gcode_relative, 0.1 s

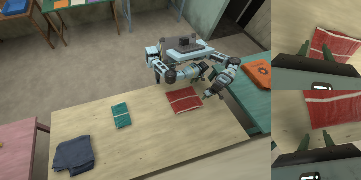R 368 128 904, 9 -7 -99, 17 -98 9, 46. L 561 162 907, 2 -7 -100, 16 -98 8, 46. Base. Camera 993 -529 2000, -50 5 -86, 16 99 -4

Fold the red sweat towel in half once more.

M100 (base) 2.2 9.6 -1.3
